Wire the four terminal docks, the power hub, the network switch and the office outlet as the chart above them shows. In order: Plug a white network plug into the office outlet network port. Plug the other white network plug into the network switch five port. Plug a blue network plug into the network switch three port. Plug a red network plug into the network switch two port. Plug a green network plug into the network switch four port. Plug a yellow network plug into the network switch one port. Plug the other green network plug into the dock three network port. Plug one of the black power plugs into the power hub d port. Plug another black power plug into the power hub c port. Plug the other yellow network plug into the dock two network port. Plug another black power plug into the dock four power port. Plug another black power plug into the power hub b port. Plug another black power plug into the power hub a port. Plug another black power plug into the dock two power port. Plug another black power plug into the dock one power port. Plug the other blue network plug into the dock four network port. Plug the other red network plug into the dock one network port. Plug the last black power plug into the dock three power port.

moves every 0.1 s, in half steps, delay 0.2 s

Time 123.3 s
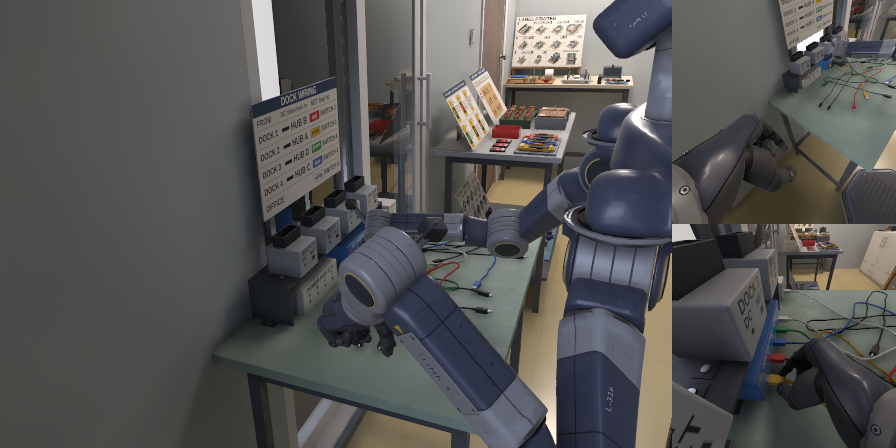C522 R512670595450580534562505578000t511540622i515562626m506545563r490543556l478542551e595631534 L509611405529593524563500423014t515474624i516432626m506457574r490459566l479461559e552619337

R488498501502500500500
R482498500502502500500
R478498502500502502500
R476500502
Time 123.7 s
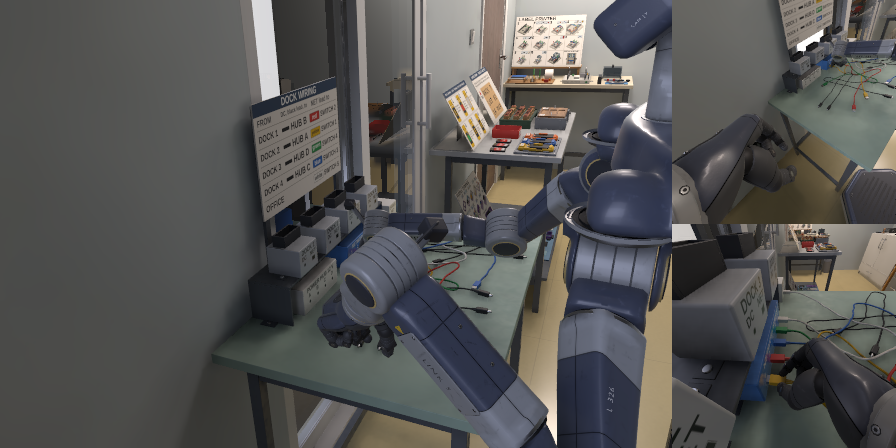C522 R511670595452580535563504578000t510540622i515562626m506545563r490543556l478542551e594631534 L510611405529593524563500423014t515474624i516432626m506457574r490459566l479461559e552619337

R480500500500500502500
Rt511532482i510455473
hold
hold
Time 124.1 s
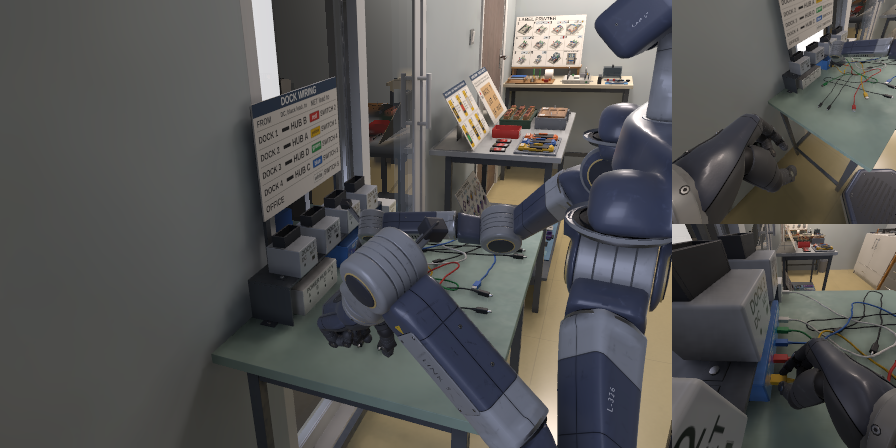C522 R510670596452580536565504576000t509542622i515564626m506545563r490543556l478542551e591628533 L509611405529593524563500423014t515474624i516432626m506457574r490459566l479461559e552619337

R492500499t511528485i509457477
R500500500t511525487i508459479
R506500501t511524488i508461481
R508500503t510523489i507462482
R506500501
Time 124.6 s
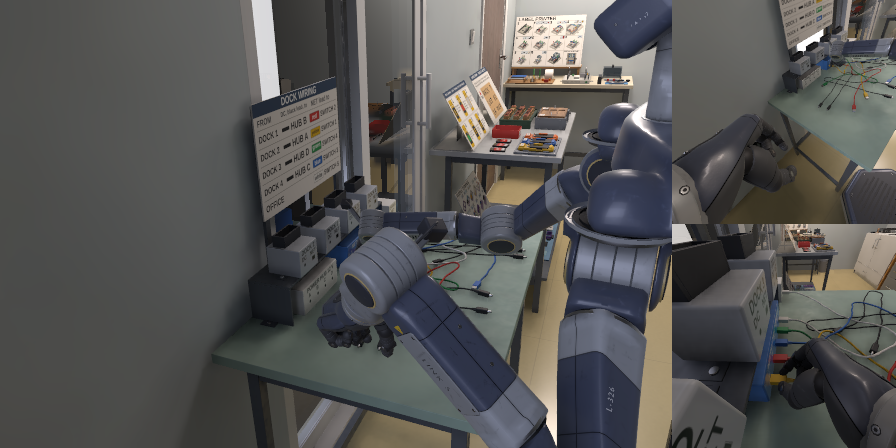C522 R510670596452580536565504576000t510542622i515564626m506545563r490543556l478542551e592629533 L509611405529593524563500423014t515474624i516432626m506457574r490459566l479461559e552619337

Rt509526488i506466483
hold
Ri506467484
Rt506521492i504474489
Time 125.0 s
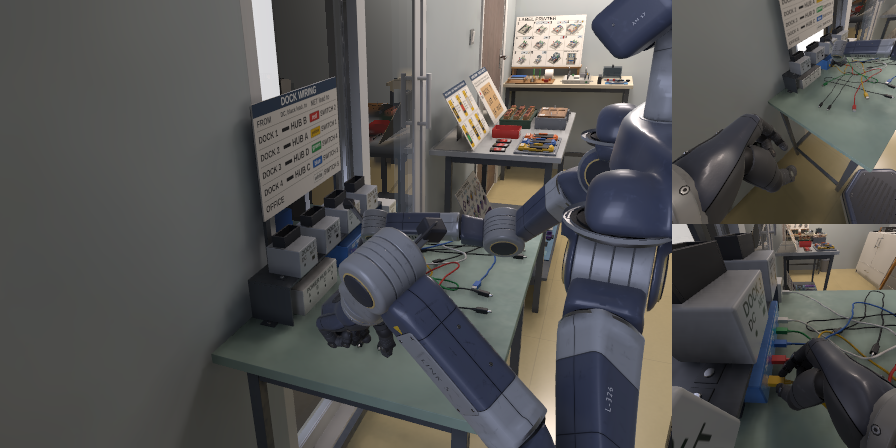C522 R511670596451580536564505577000t512538623i516561626m506545563r490543556l478542551e593630534 L509611405529593524563500423014t515474624i516432626m506457574r490459566l479461559e552619337

Rt502507498i501491497
R502500500t500499500i501501500
Rt501498500i501502500
Rt500497500i500503500
Rt501496500i500503500
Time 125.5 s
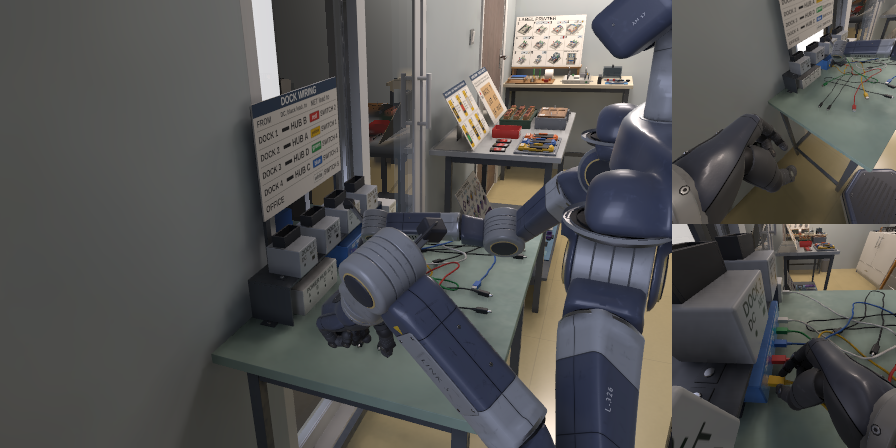C522 R511670596451580536564505577002t511537623i516562626m506545563r490543556l478542551e593630534 L509611405529593524563500423014t515474624i516432626m506457574r490459566l479461559e552619337

Rt502491500i499507499m500499505r500498503l501498502
Rt502492501i499503500m500498507r500499503l500499503
R502498500t502495501m500498508r500498506l501498505
Rm500500506r500499505l500499503
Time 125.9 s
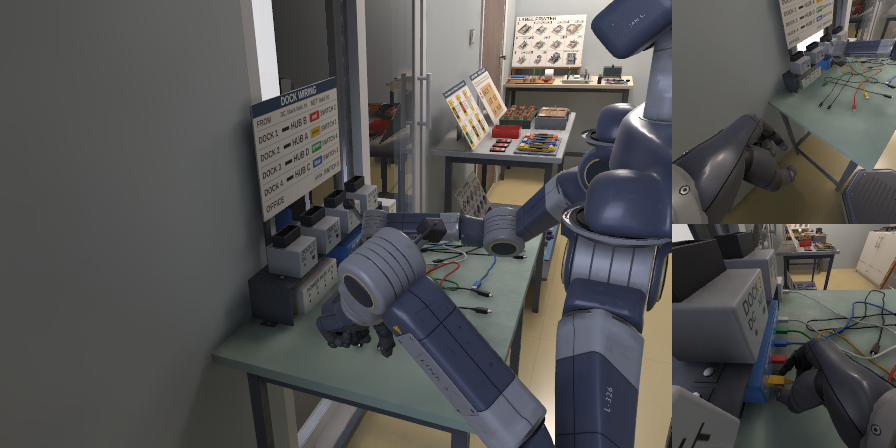C522 R511670596451580536564505577009t512531623i516566626m506544564r490542557l478541552e593630534 L509611405529593524563500423014t515474624i516432626m506457574r490459566l479461559e552619337

Rt501499500m500500502r500500504
Rm500500502r500500502l500500502
Rm500501502r500500502
R502498500m500501502
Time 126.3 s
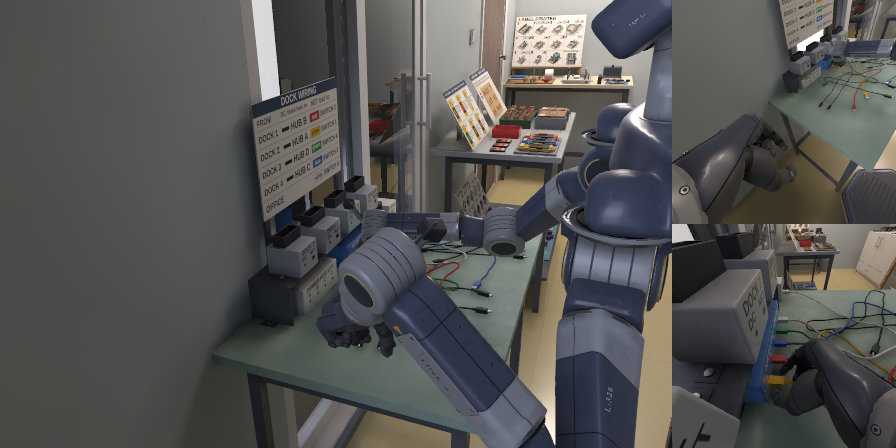C522 R511670596451580536564505577014t514526624i515568626m507543572r490541563l478539556e593630534 L509611405529593524563500423014t515474624i516432626m506457574r490459566l479461559e552619337

R502496500r500500502l501500502
R508488497e507498509
R517478493
R529466491
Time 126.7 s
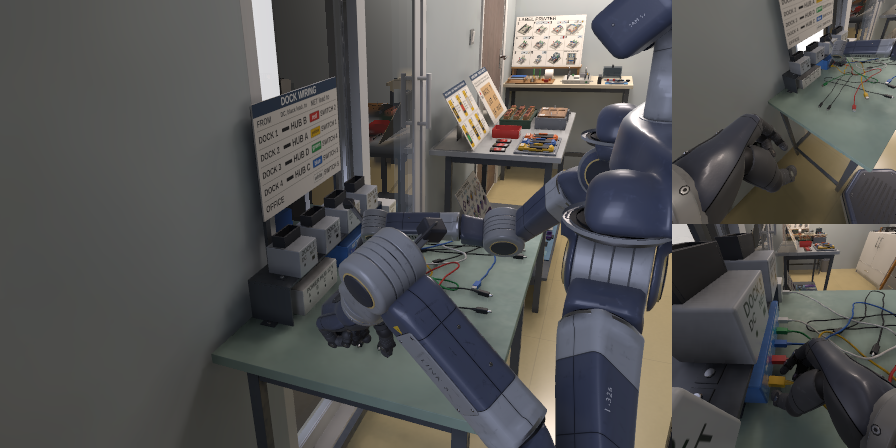C522 R511670596451580536564505577015t514526624i515568626m507543574r490541566l479539559e593630534 L509611405529593524563500423014t515474624i516432626m506457574r490459566l479461559e552619337

R538460483500496500500
R537458471500482500500
R532460461500466498500
R516474457500452498500
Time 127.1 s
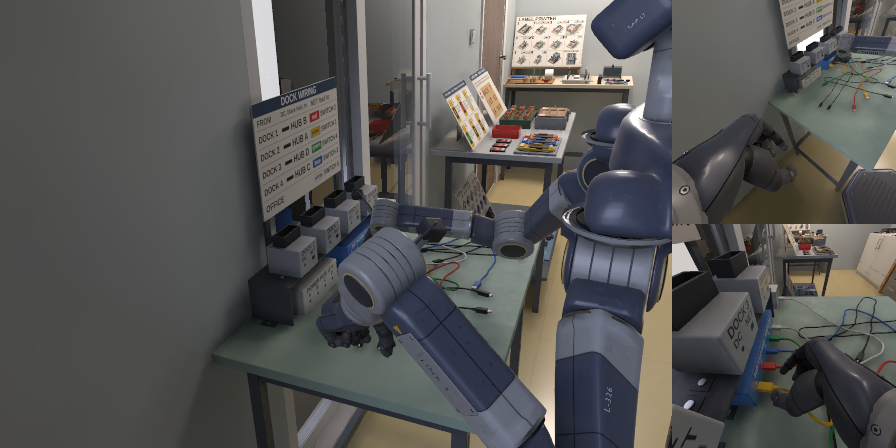C522 R517662593450580534562505579015t514526624i515568626m507543574r490541566l479539559e600633535 L509611405529593524563500423014t515474624i516432626m506457574r490459566l479461559e552619337

R500490458500444498500e559524493
R492498459502442500500e553516497
R488498459502442500500
R488498459500442498500
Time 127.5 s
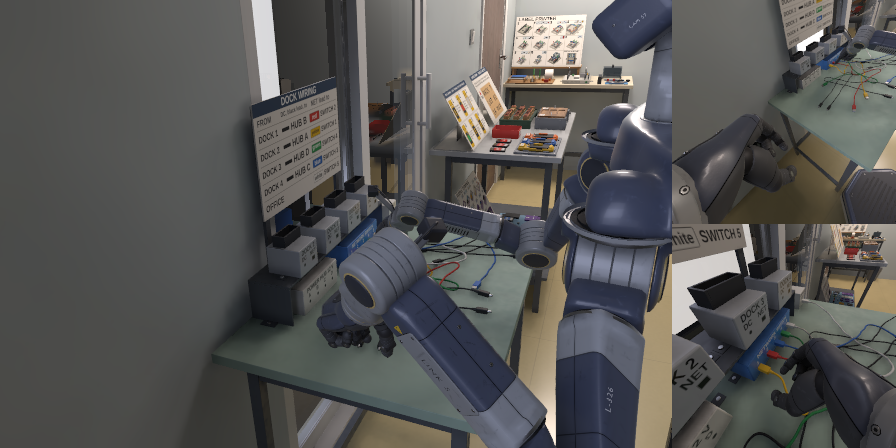C522 R519658582442580514529503596015t514526624i515568626m507543574r490541566l479539559e613639534 L509611405529593524563500423014t515474624i516432626m506457574r490459566l479461559e552619337

R490498459500442500500
R489498461502442500500e533496511
R487500461502440500500e526486520
R487502461502440500500e520482524
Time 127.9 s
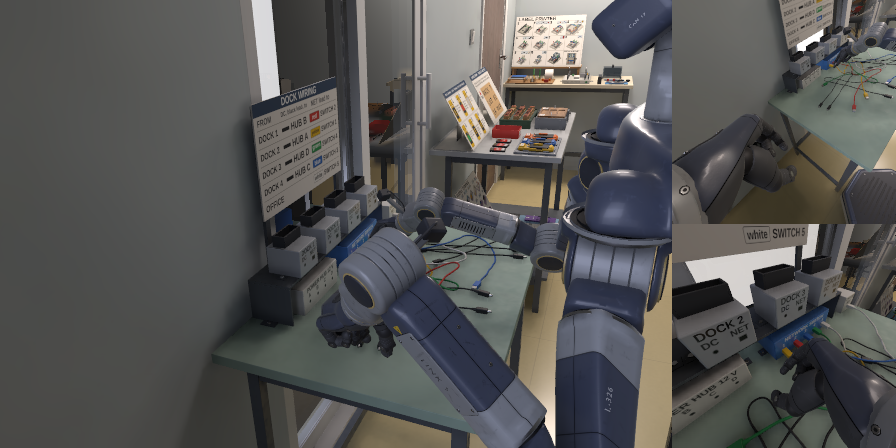C522 R516658572442581489485503599015t514526624i515568626m507543574r490541566l479539559e622642533 L509611405529593524563500423014t515474624i516432626m506457574r490459566l479461559e552619337

R487506461502442500500e512478527
R487510461502444500500
R486518461502446500500
R485534463502456500500
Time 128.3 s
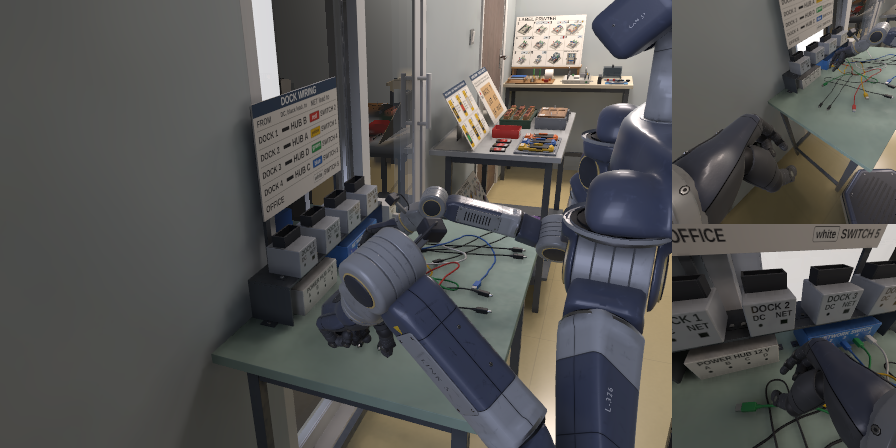C522 R513659562453582467444501583015t514526624i515568626m507543574r490541566l479539559e627638538 L509611405529593524563500423014t515474624i516432626m506457574r490459566l479461559e552619337

R487546469500468500500
R492544477500482500500
R495532489
R498516496
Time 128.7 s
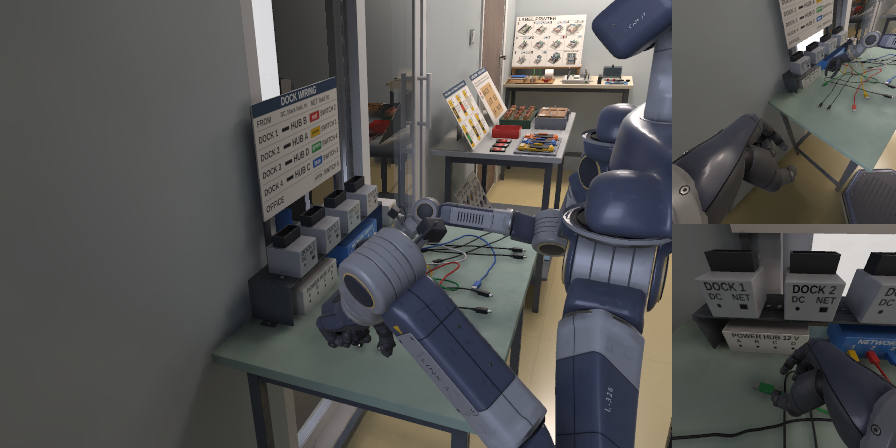C522 R510667555464582455422500562015t514526624i515568626m507543574r490541566l479539559e625636541 L509611405529593524563500423014t515474624i516432626m506457574r490459566l479461559e552619337

R502504498
hold
hold
R497510494
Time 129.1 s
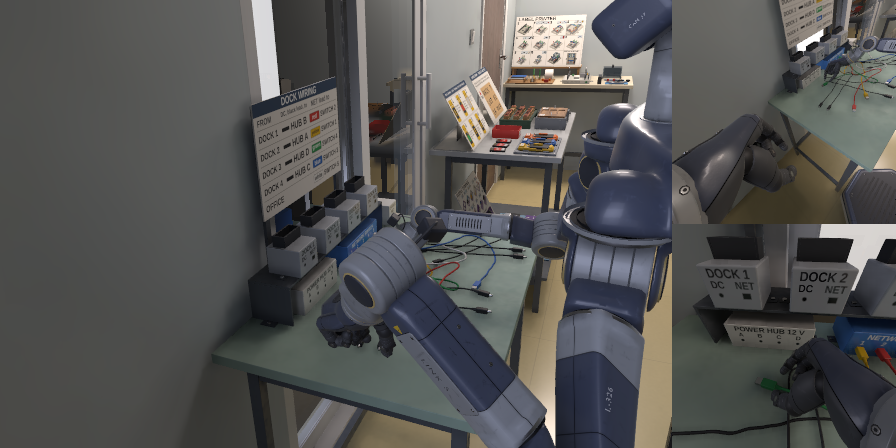C522 R510670554465582455421500562015t514526624i515568626m507543574r490541566l479539559e624637539 L509611405529593524563500423014t515474624i516432626m506457574r490459566l479461559e552619337

R491522487500502500500t501504500i500494499
R489526483500504500500i500493499e493504493
R489524483t500504500i500494500
R495514489t500504500i500496500
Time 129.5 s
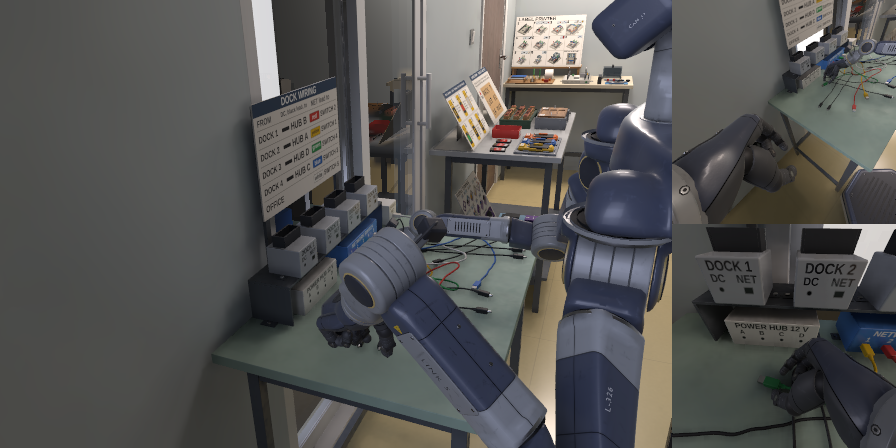C522 R508673552464582455422500562012t515527624i515565625m507543574r490541566l479539559e623638538 L509611405529593524563500423014t515474624i516432626m506457574r490459566l479461559e552619337

Ri501495500
Rt499504500i500494500
Rt499504500i500497500
Rt500506499i501494498
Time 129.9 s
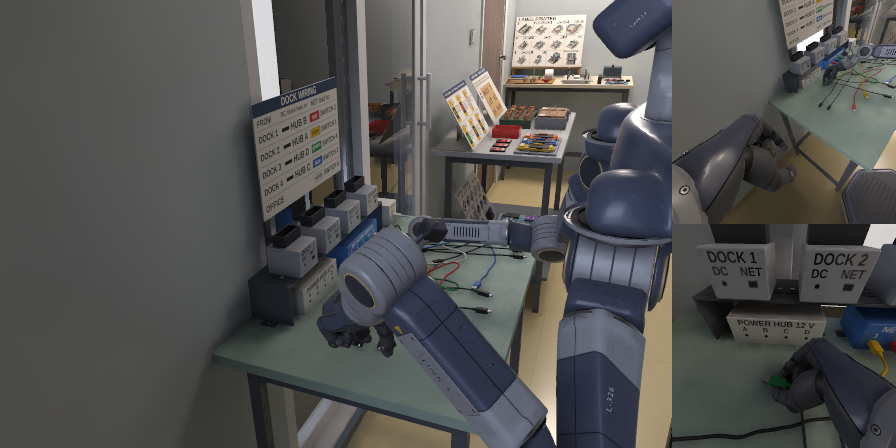C522 R507675550464582455422500563005t516531624i516559626m507543574r490541566l479539559e623638537 L509611405529593524563500423014t515474624i516432626m506457574r490459566l479461559e552619337

Rt501517494i503485493m500500497r500500497l500500498
Rt502526489i505476488
Rt502528488i505475487m500500497r500500497l501500497
R502504500i505474488m500500497r500500497
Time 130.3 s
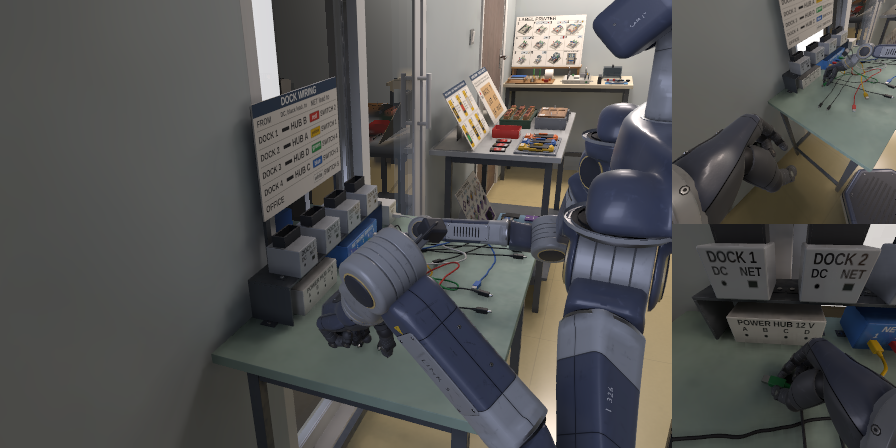C522 R507675550464582455422500563003t517532624i516557625m507544572r490541565l479539558e623638537 L509611405529593524563500423014t515474624i516432626m506457574r490459566l479461559e552619337

Rm500500497r500500497l501501498
Rt501527489m500500497r500500497l500500498
Rm500500497r500500497l500500498
R502502500
R502492500m500500497r500501497l500501498
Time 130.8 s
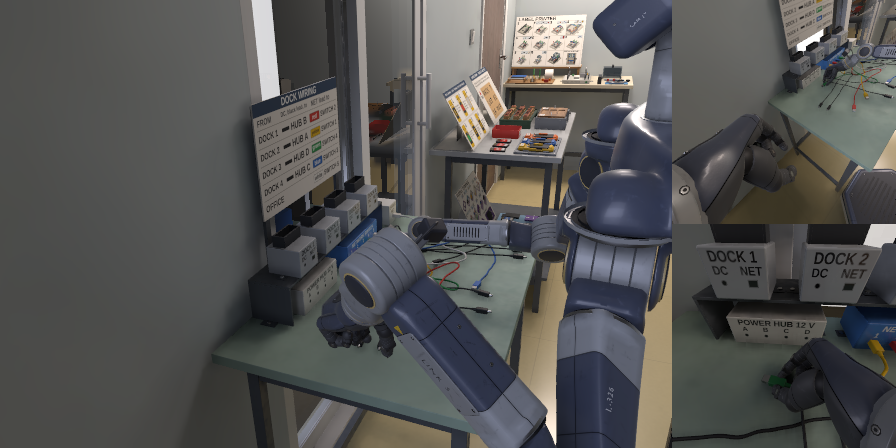C522 R507676550464582455422500563002t517533624i516557625m507544568r490541560l479540555e622638537 L509611405529593524563500423014t515474624i516432626m506457574r490459566l479461559e552619337

R504476502500502500500
R507454513500510500500t502524490i504477489m500500497r500501498l500501498
R514438525500518500500t501515495i502485494m500501498r500501498
R522432542500532502500t501512497i501488496m500501498l500501499
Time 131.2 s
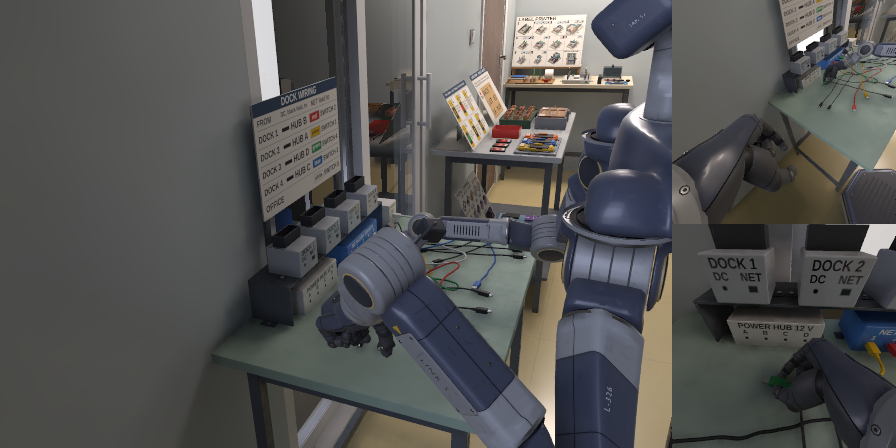C522 R507672551463582456423500564002t515533624i516557625m507544565r490541557l479541552e623638538 L509611405529593524563500423014t515474624i516432626m506457574r490459566l479461559e552619337

R531434557500544502500r499501499e516500501
R534446563500550500500t502514496i502486495e510502499
R532458569500552502500t502517494i503483493e502504496
R532470567500552502500t503519493i504481492r500501500
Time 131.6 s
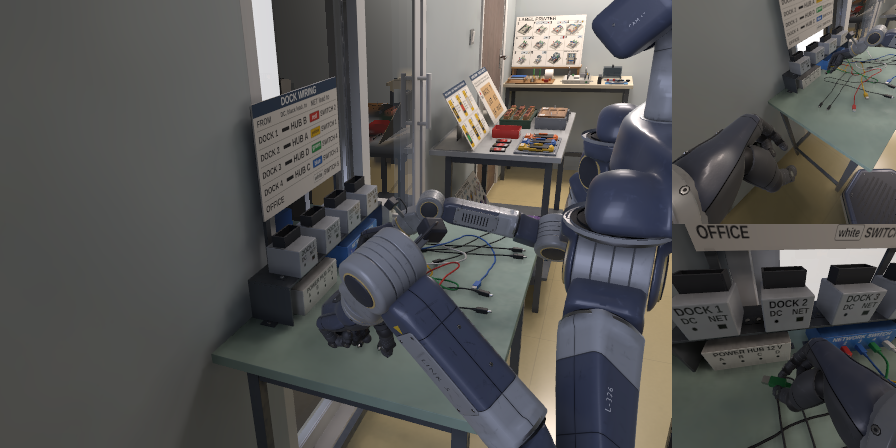C522 R512658561452582468444499583004t515533624i516558626m507545562r490542556l478542551e626638538 L509611405529593524563500423014t515474624i516432626m506457574r490459566l479461559e552619337

R532474567500552500500t502517494i503483493
R532476565500552500500t503519493i503481492
R530478565500552502500t503521492i501478490
R530478565500552502500t503519493i501481492e477488512
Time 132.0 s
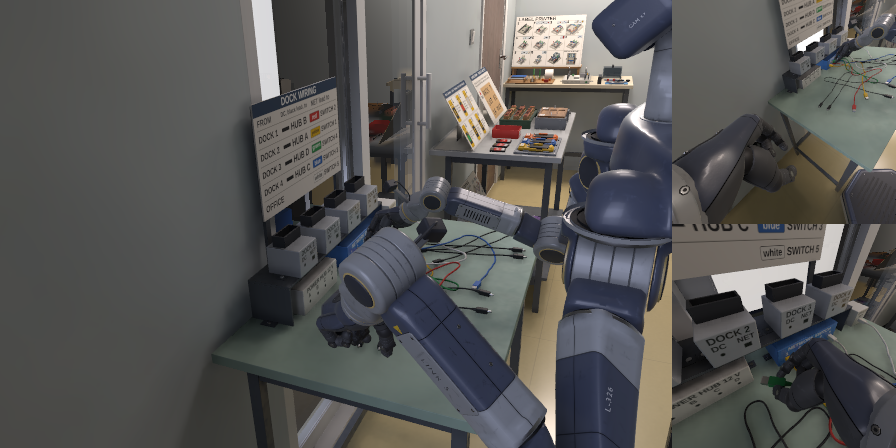C522 R518651577442581489480499598003t515533624i518557626m507545562r490543556l478542551e625639537 L509611405529593524563500423014t515474624i516432626m506457574r490459566l479461559e552619337

R530476565502552500500t504521492i498478490e474480518
R526472563502550500500t504513496i497485494r500500499e466476519
R519474560500544500500t505513496i499486494e462474521
R503484555500534500500t504512496i501488495e458470520
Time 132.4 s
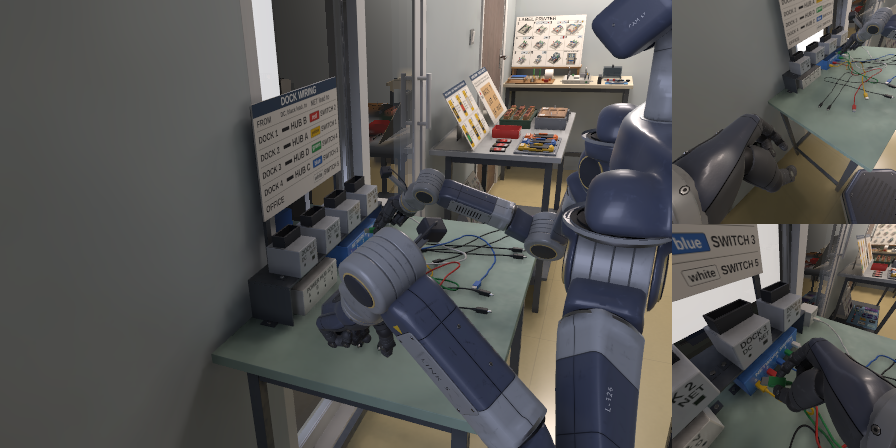C522 R525646593442580513520499598003t515534624i518557626m507545562r490543556l478542551e621637539 L509611405529593524563500423014t515474624i516432626m506457574r490459566l479461559e552619337

R486496545502524500500t501512496e456470518
R477504530502514500500i502488496
R478506516t499512496
R489502505
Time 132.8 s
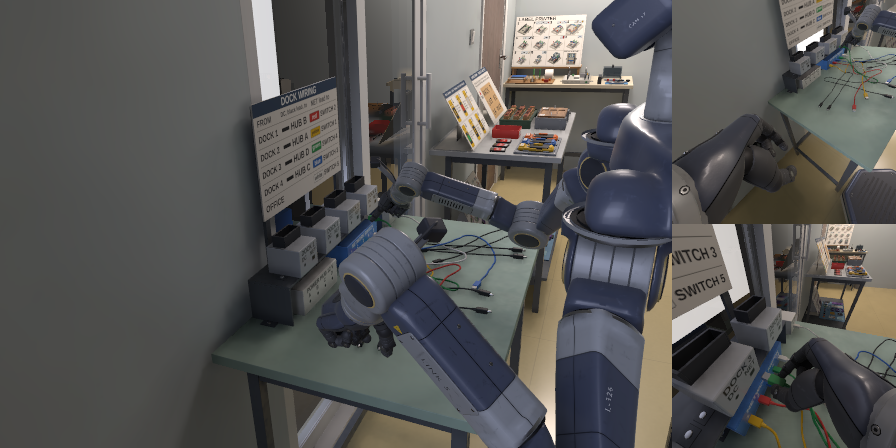C522 R524644604446580526542499591004t518533624i516558625m507545562r490543556l478542551e612631543 L509611405529593524563500423014t515474624i516432626m506457574r490459566l479461559e552619337

hold
hold
hold
hold
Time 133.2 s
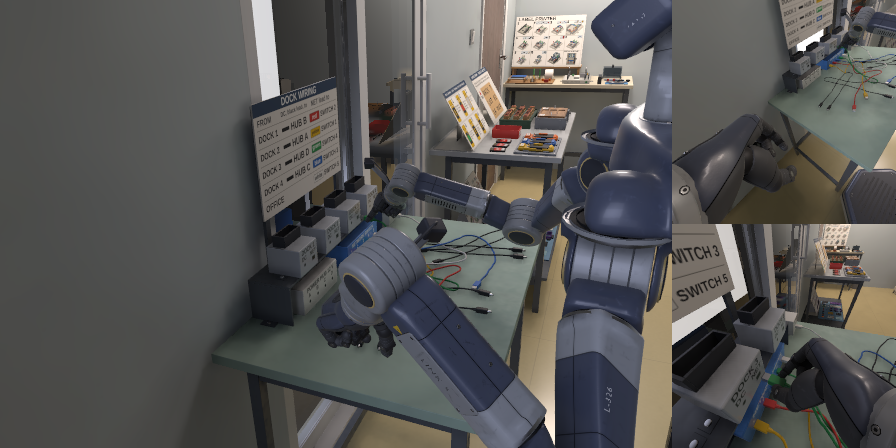C522 R521644606446580527543499590003t517533624i516558626m507545562r490543556l478542551e609629543 L509611405529593524563500423014t515474624i516432626m506457574r490459566l479461559e552619337

hold
hold
R500498502501498494500
R496498504503496488500
R494496503505494486500
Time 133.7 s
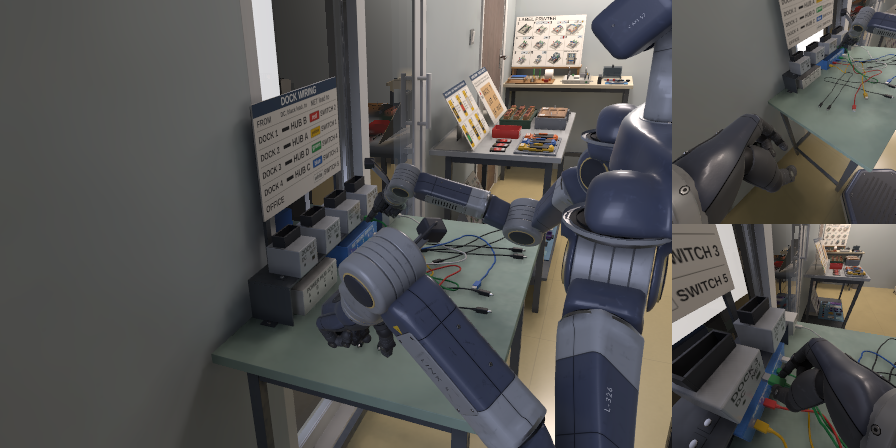C522 R521645606446580527543498590003t517533624i516558626m507545562r490543556l478542551e609629543 L509611405529593524563500423014t515474624i516432626m506457574r490459566l479461559e552619337

R492496503505494488500
R494498503503496492500
R494500501
R494498501t499511496i502487495
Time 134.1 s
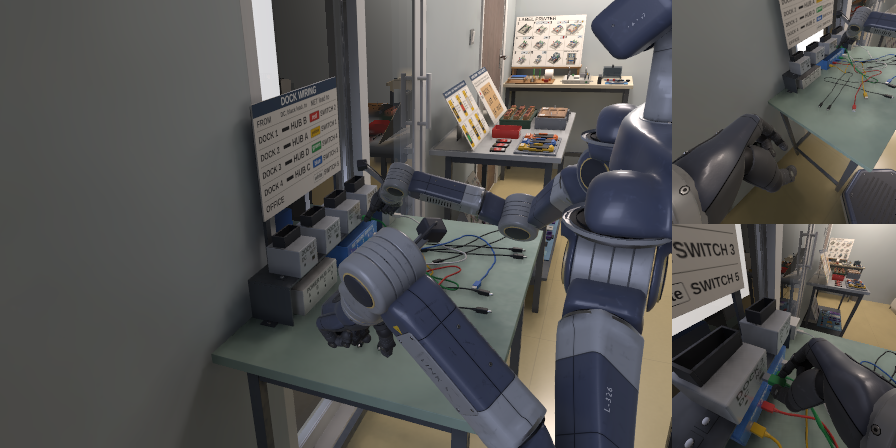C522 R520644607453584527538492592003t517533624i516558626m507545562r490543556l478542551e606626545 L509611405529593524563500423014t515474624i516432626m506457574r490459566l479461559e552619337

R496496502
R498498502
Rt500514496i503486495
Rt501517495i503484494
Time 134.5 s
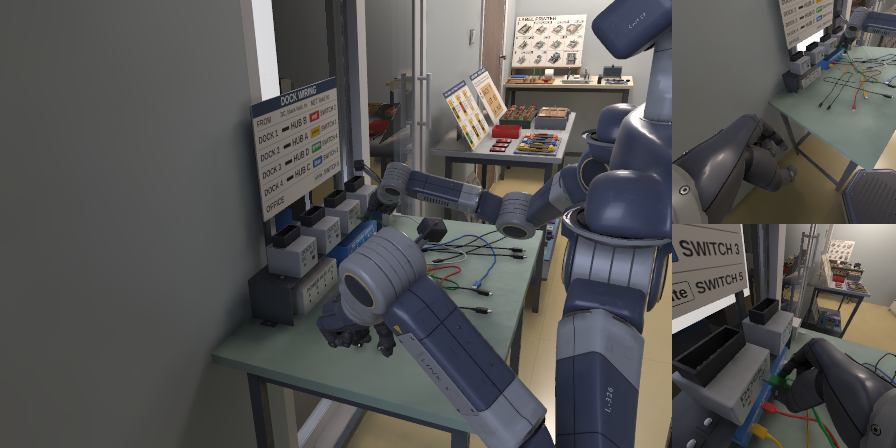C522 R519644607454584527538491592004t516533624i516557625m507545562r490543556l478542551e605625545 L509611405529593524563500423014t515474624i516432626m506457574r490459566l479461559e552619337

Rt501519493i503481492
Rt501521492i503478490
Rt502524491i505475489
R498498498t503530487i506469484
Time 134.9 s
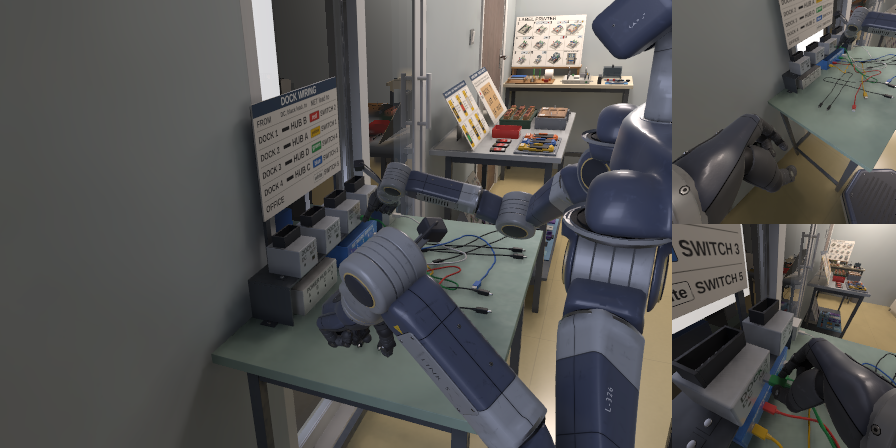C522 R519644608454584527538491592003t516533624i516558625m507545562r490543556l478542551e605625545 L509611405529593524563500423014t515474624i516432626m506457574r490459566l479461559e552619337

R492498497500500500500t504537481i506462477
R488498497500502500500t505538480i509461476
R486498497t505539479i509460475
R486500497500502500500
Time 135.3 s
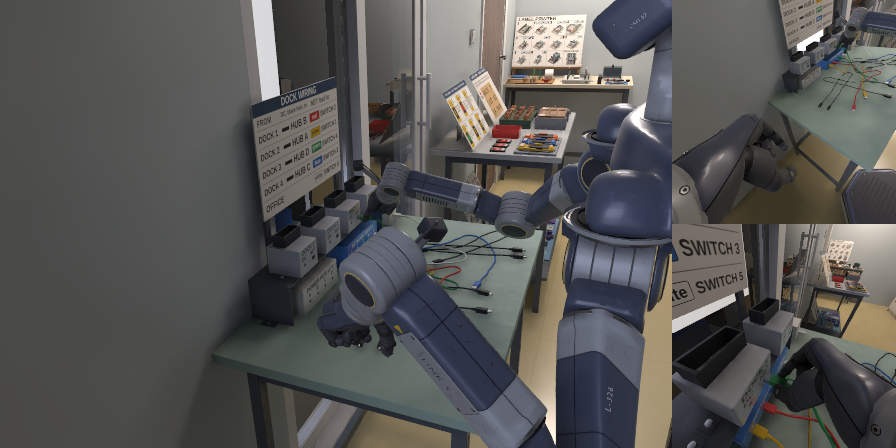C522 R518644608454584528539491592002t516535624i516558625m507545562r490543556l478542551e604625545 L509611405529593524563500423014t515474624i516432626m506457574r490459566l479461559e552619337

R488500497
hold
R492498497502498502500t505537481i509458474
hold
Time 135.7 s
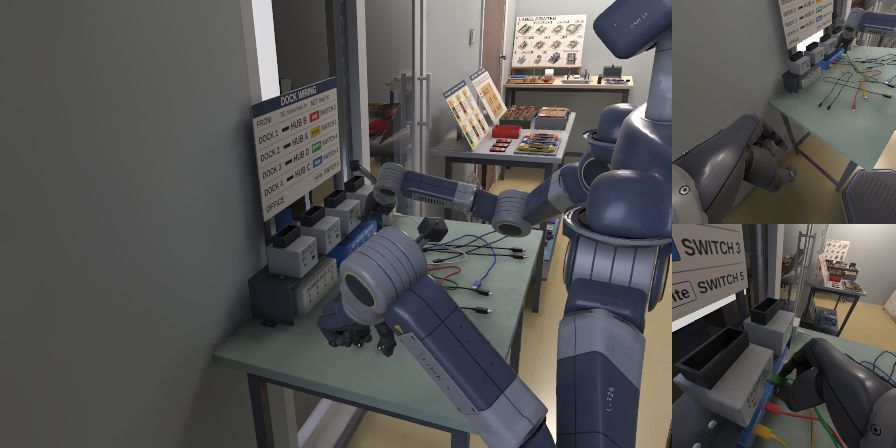C522 R517644608455585529541491591001t515536623i516559626m507545562r490543556l478542551e602623545 L510611405529593524563500422014t515474624i516432626m506457574r490459566l479461559e552619337

hold
R490500497
R488500497
R484498499500500502500
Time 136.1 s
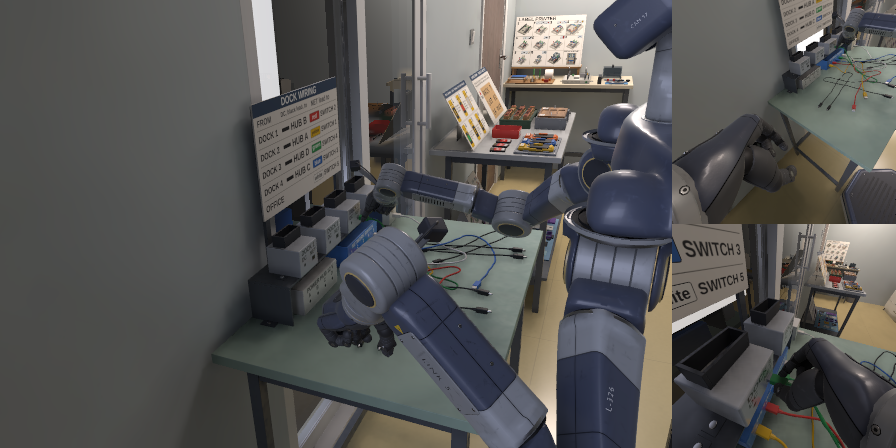C522 R517644607455584529541491591001t515536623i516559626m507545562r490543556l478542551e602624545 L509611405529593524563500423014t515474624i516432626m506457574r490459566l479461559e552619337

R480498500
R476500500500500502500t507534481i510456472
R472500497502502502500
Rt507535480i510457474
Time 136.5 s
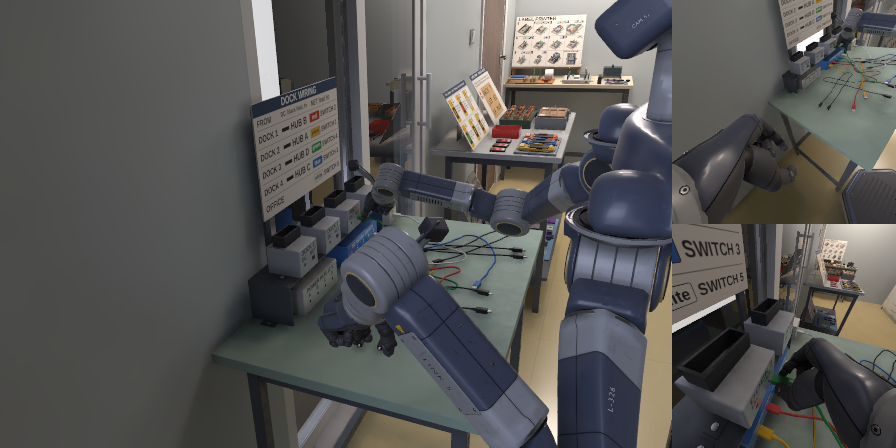C522 R516644608455584529543491590000t513538623i515561626m507545562r490543556l478542551e601623545 L510611405529593524563500423014t515474624i516432626m506457574r490459566l479461559e551619337

hold
hold
hold
R490500499t507531484i509458477
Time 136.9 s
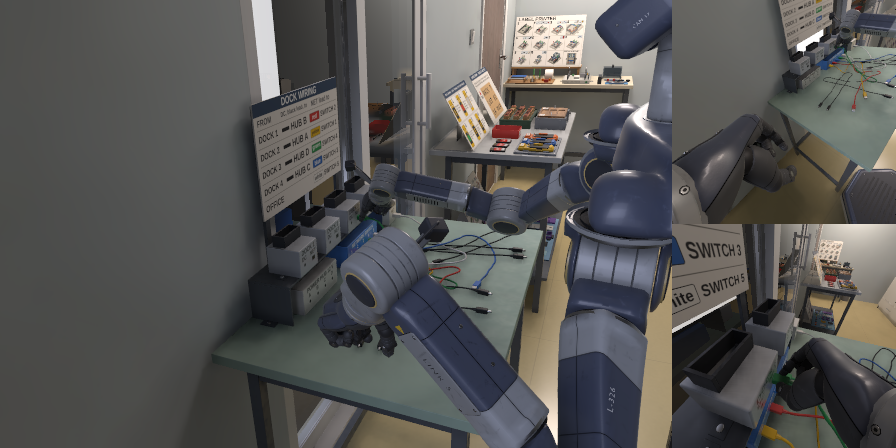C522 R515644608456584531545491589000t513539622i515562626m507545562r490543556l478542551e598622544 L510611405529593524563500423014t515474624i516432626m506457574r490459566l479461559e551619337

R498500500t507529486i508460479
R504500500500496500500t507527486i508461480
R508500499t506527487i508463481
R508500499t505527487i507464482
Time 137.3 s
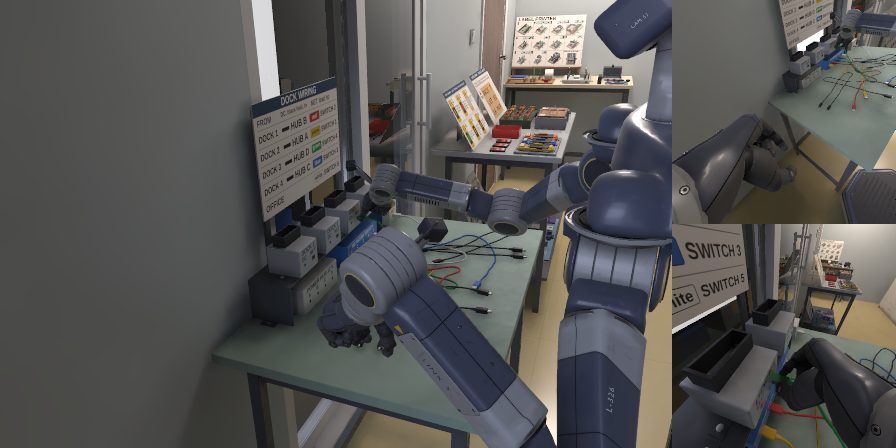C522 R515644608455584531544491589000t513538623i515561626m507545562r490543556l478542551e599622544 L509611405529593524563500423014t515474624i516432626m506457574r490459566l479461559e552619337

Rt504527487i507465483
Rt502521491i505472488
Rt501513495i503481493m500501499r500501499l500500499
Rt501508497i502487496
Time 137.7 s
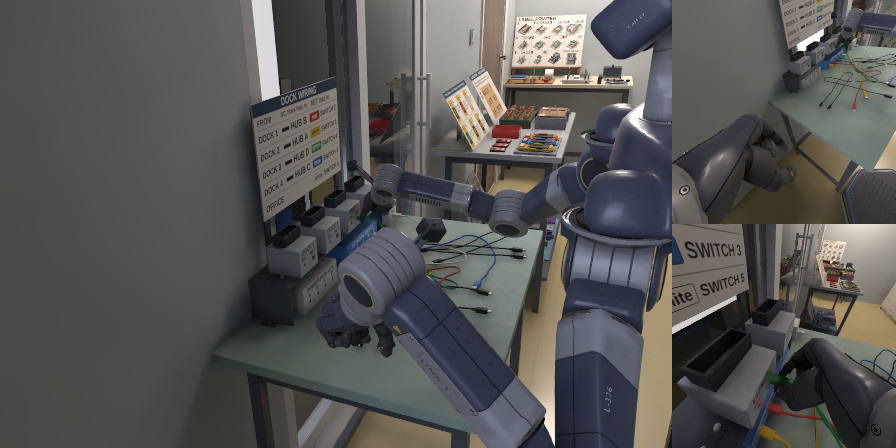C522 R516644608455584530543491590001t515537623i516560626m507545562r490543556l478542551e600623544 L509611405529593524563500423014t515474624i516432626m506457574r490459566l479461559e552619337

Rt500503499i500495499m500499500r499500500l500500501
R502498498t500501500i500501500m500499501r500499501l500500501
Rt500499500i500502500
Rt500498500i500503500
Rt500497499i500504499
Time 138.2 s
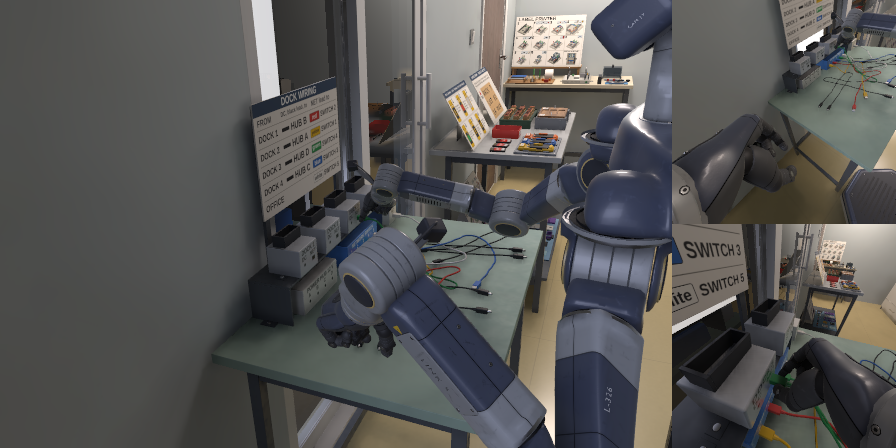C522 R516644608455584530543491590004t515535624i516562626m507545562r490543556l477542551e601623544 L509611405529593524563500423014t515474624i516432626m506457574r490459566l479461559e552619337

Rt500494500i499505499m500500504r500498503l500500501
Ri499503500m500499504r500498506l501497503
Rt500496501i500501500m500498508r500498506l501498506
Ri500499500m500498505r500500503l501499503
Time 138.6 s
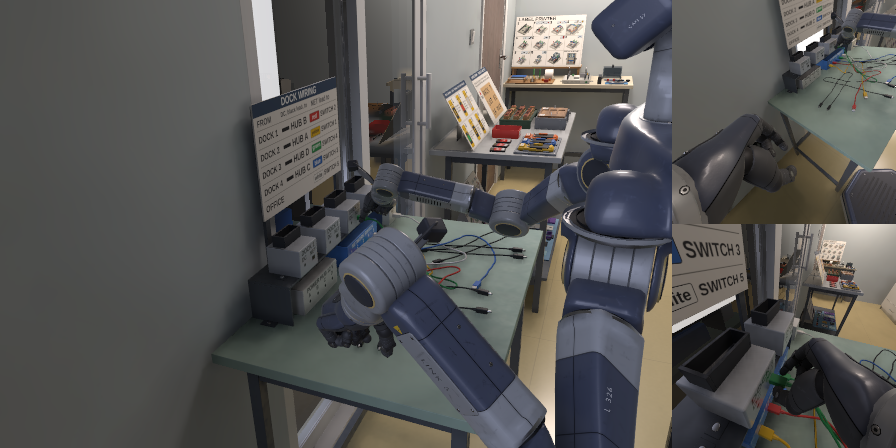C522 R516644608455584530543491590011t515530623i515567626m507544565r490541558l477542552e601623544 L509611405529593524563500423014t515474624i516432626m506457574r490459566l479461559e552619337

Rm499500506r500500502l501500502
Rm499501504r500500502l500500502
R502496500
R508488497r500500502l500500502
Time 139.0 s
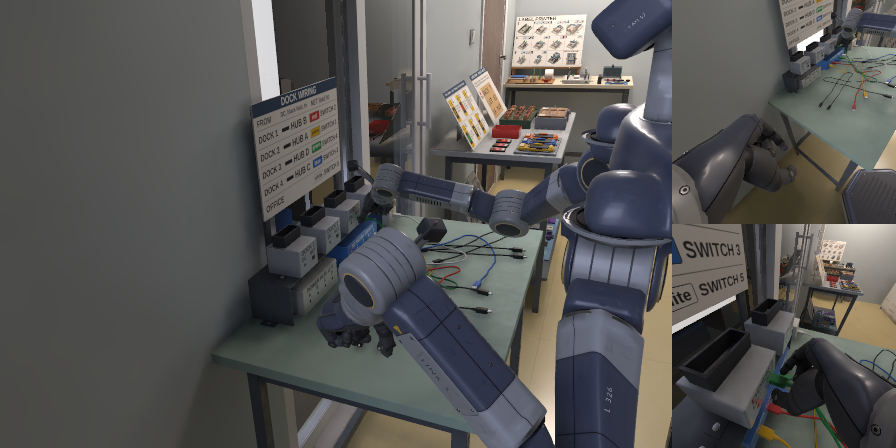C522 R516644608455584530543491590013t515527624i515567626m506543572r490540563l479540556e601623544 L509611405529593524563500423014t515474624i516432626m506457574r490459566l479461559e552619337

R517478491r500500502
R528466484l501500501e519500508
R535458473500496500500m500500501l501500501e529504509
R533462445498482502500e542522500
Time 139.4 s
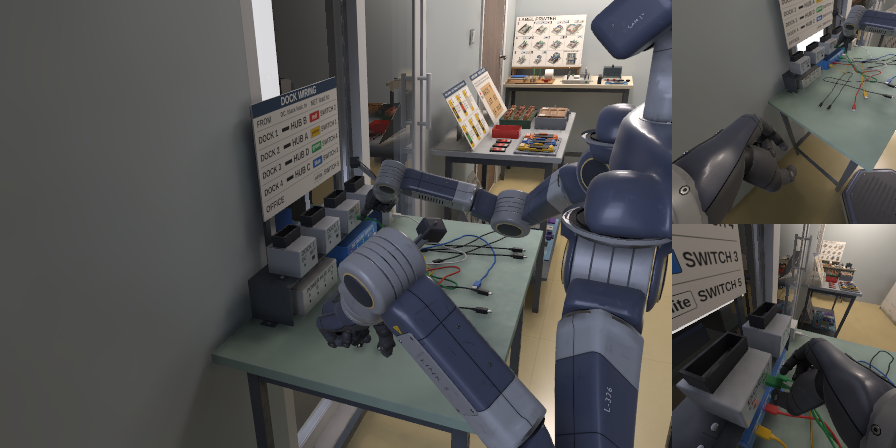C522 R518641606455584530543491590013t515527624i515567626m506543574r490540565l478539558e602624545 L509611405529593524563500423014t515474624i516432626m506457574r490459566l479461559e552619337

R526474414498464502500e553538491
R507490398498450502500e554542483
R490504393496442502500e546538478
R484508392496440502500e538530477
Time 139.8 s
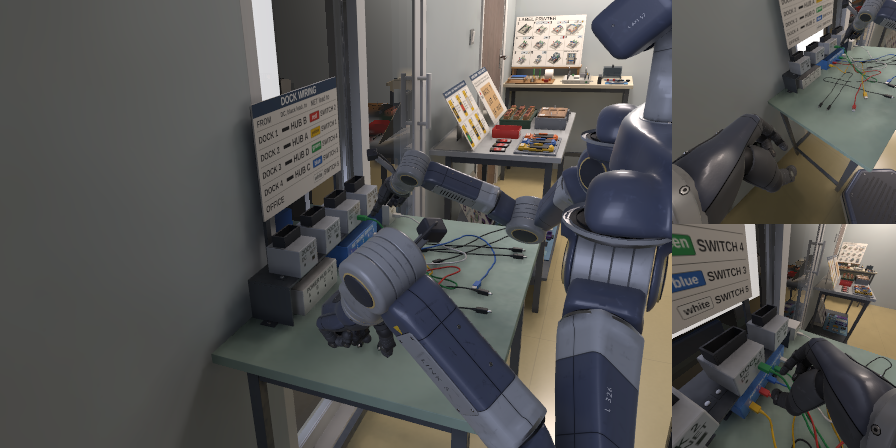C522 R524634592449584521526492596013t515527624i515567626m506543574r490540566l479539559e611628545 L509611405529593524563500423014t515474624i516432626m506457574r490459566l479461559e552619337

R482506392496440502500e532524481
R480502392496438502500e525518486
R482502392496438502500e519510492
R482504392496440502500e512506495
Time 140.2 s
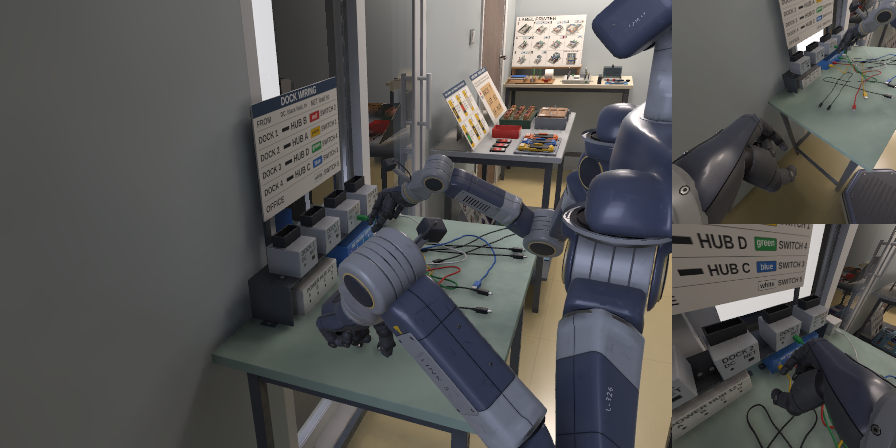C522 R520636567445584494481494598013t515527624i515567626m506543574r490540566l479539559e620635540 L509611405529593524563500423014t515474624i516432626m506457574r490459566l479461559e552619337

R480510392496440500500e504504496
R478522392494438499500e500504496
R478536394494440499500e497504494
R479556400496444500500e495508489
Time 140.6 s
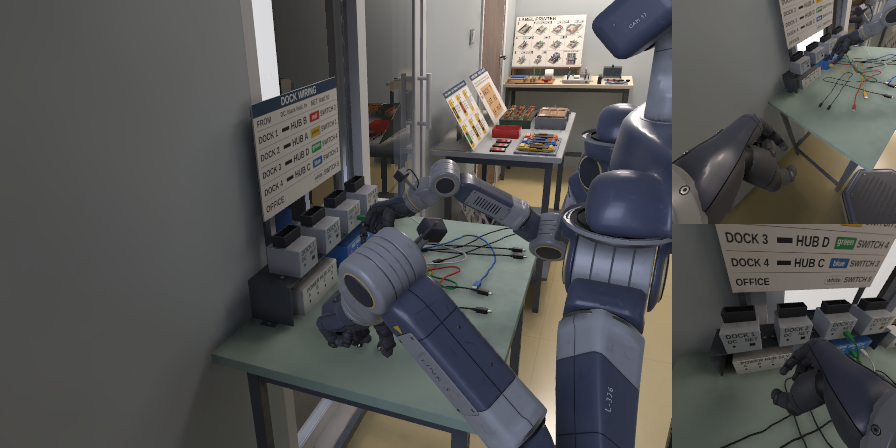C522 R515637542454583468439497579013t515527624i515567626m506543574r490540566l479539559e623637539 L509611405529593524563500423014t515474624i516432626m506457574r490459566l479461559e552619337

R480572406496448500500e493512485
R483580420496456500500e491514483
R486582432498466500500e492514481
R491578447498476500500e492514481
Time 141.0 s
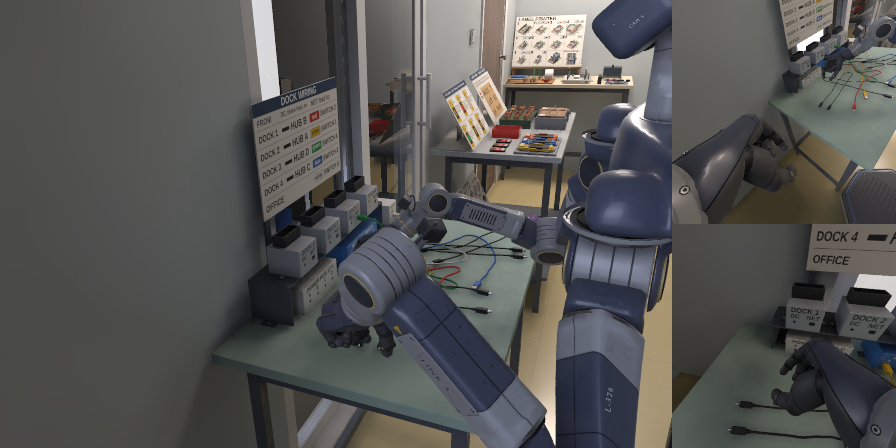C522 R511650520472582450413499548013t515527624i515567626m506543574r490540566l479539559e622639536 L509611405529593524563500423014t515474624i516432626m506457574r490459566l479461559e552619337

R493568461498484500500
R496550476500492500500
R499534488
R500518496
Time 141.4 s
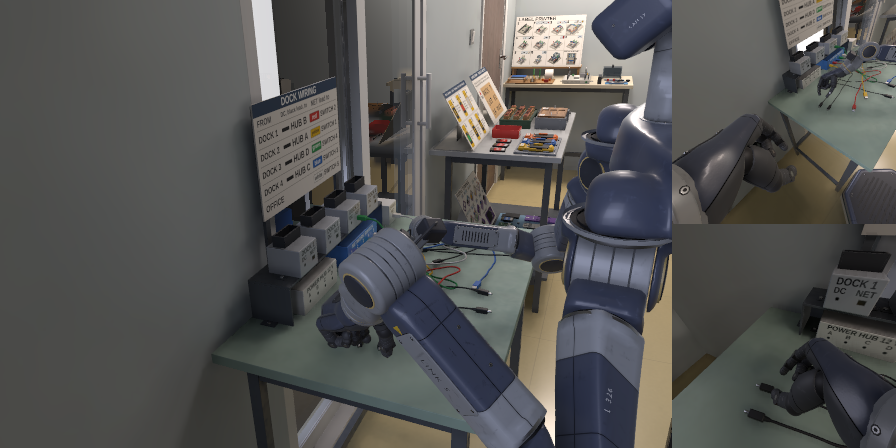C522 R509666509481582445406500533013t515527624i515567626m506543574r490540566l479539559e621642532 L509611405529593524563500423014t515474624i516432626m506457574r490459566l479461559e552619337

R502506498500500500500
hold
R502498500
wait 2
R502498502
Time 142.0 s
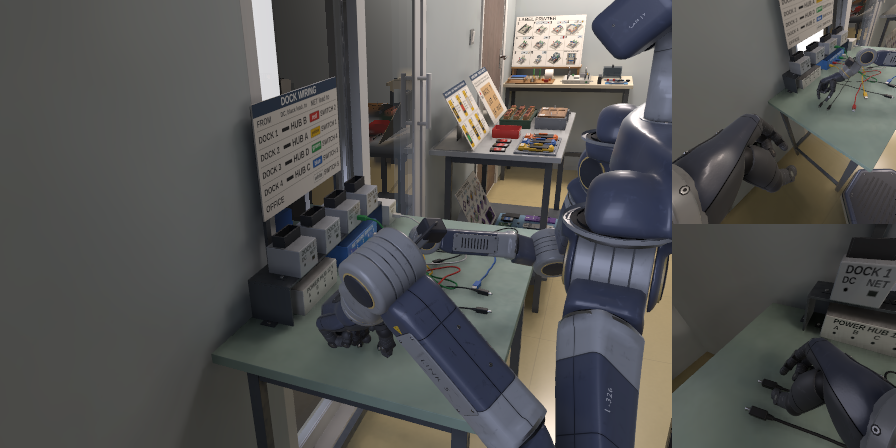C522 R509670508482582446405500533013t515527624i515567626m506543574r490540566l479539559e621643530 L509611405529593524563500423014t515474624i516432626m506457574r490459566l479461559e552619337

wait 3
R501510492
R497522484t500503500i500495499
R496528482t500504501i500494500
R495524484t500504500
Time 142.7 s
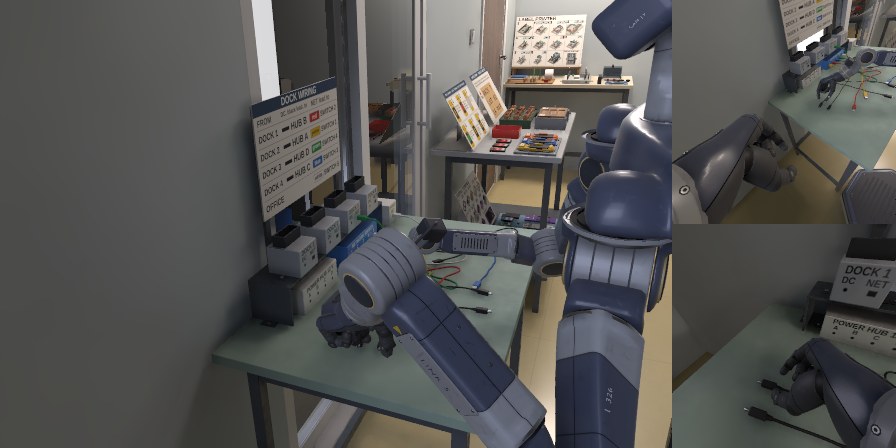C522 R509671508482582446405500533013t515527624i515567626m506543574r490540566l479539559e621644530 L509611405529593524563500423014t515474624i516432626m506457574r490459566l479461559e552619337

R499514490t500504500i501495500
R500504496t500505500i501494500
Ri500494500
Rt499505500i500494500
